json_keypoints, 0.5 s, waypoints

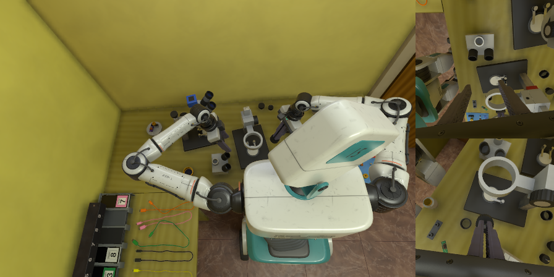R 424 -4 134, -11 33 -94, 95 32 1, 6. L 354 237 228, -5 -32 -95, 99 13 -10, 65. Base. Camera -135 156 1240, 45 15 -88, 2 -99 -16
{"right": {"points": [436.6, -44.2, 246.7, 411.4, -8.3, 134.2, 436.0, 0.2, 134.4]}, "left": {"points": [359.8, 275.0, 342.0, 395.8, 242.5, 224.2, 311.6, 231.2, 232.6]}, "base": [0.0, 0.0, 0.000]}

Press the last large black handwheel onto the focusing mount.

{"right": {"points": [435.3, -57.2, 295.2, 394.6, 30.3, 223.1, 414.2, 32.8, 218.0]}, "left": {"points": [386.5, 258.6, 371.2, 411.3, 179.7, 274.4, 333.9, 162.6, 306.1]}, "base": [0.0, 0.1, 0.000]}
